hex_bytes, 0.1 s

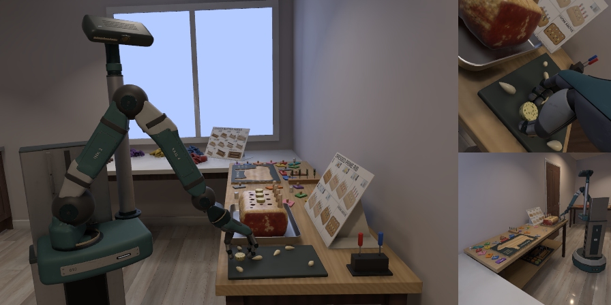R 19 531 994, -1 100 0, 98 1 18, 41, tips 15 19 124, 24 74 125, 6 75 126. Base. Camera 559, -1 19 98, 100 3 0

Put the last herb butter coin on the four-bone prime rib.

800800800800800800B02800800800800800800800800800800800800
